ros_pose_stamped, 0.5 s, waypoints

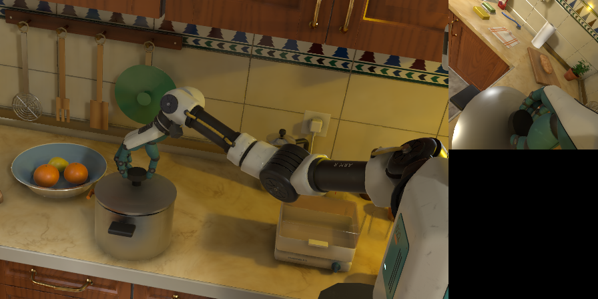R 571 -546 204, 0 0 -100, 99 16 0, 42, tips 15 20 124, 21 77 126, 3 77 126, -12 69 122, -27 72 110. Camera 288 681 981, 6 -88 -48, -98 -13 12
pose: {position: {x: 0.5714, y: -0.5456, z: 0.2040}, orientation: {x: -0.649, y: -0.761, z: -0.001, w: 0.002}}
gripper: {position: 0.0421}
thumb: {thumb_x: 0.0148, thumb_y: 0.0195, thumb_z: 0.1244}
index: {index_x: 0.0207, index_y: 0.0765, index_z: 0.1256}
middle: {middle_x: 0.0032, middle_y: 0.0767, middle_z: 0.1259}
ring: {ring_x: -0.0123, ring_y: 0.0691, ring_z: 0.1218}
little: {little_x: -0.0273, little_y: 0.0716, little_z: 0.1096}

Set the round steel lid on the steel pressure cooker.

pose: {position: {x: 0.5716, y: -0.5450, z: 0.1969}, orientation: {x: -0.683, y: -0.731, z: -0.002, w: 0.001}}
gripper: {position: 0.0276}
thumb: {thumb_x: 0.0184, thumb_y: 0.0606, thumb_z: 0.1093}
index: {index_x: 0.0199, index_y: 0.0504, index_z: 0.1186}
middle: {middle_x: 0.0043, middle_y: 0.0606, middle_z: 0.1214}
ring: {ring_x: -0.0123, ring_y: 0.0694, ring_z: 0.1218}
little: {little_x: -0.0272, little_y: 0.0714, little_z: 0.1096}
